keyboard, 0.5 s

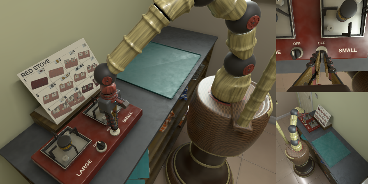R -121 673 534, 1 100 0, 51 -1 86, 11. Base. Camera 816, -1 67 74, 100 2 0

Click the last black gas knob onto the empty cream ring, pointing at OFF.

> a2 f4 s1 e1 x11
